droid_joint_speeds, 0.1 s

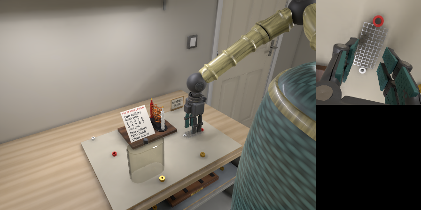R joints 118 24 46 116 -77 -52 161, 629 -42 57, 0 0 -100, -99 -12 0, 46. Torso joints 678. Base. Camera -105 398 648, 82 -29 -49, -34 -94 -2

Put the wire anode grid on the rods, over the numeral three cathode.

[-0.04, -0.04, -0.05, 0.00, -0.06, 0.07, 0.05, 0.51, 0.000, 0.000, 0.000, 0.00]
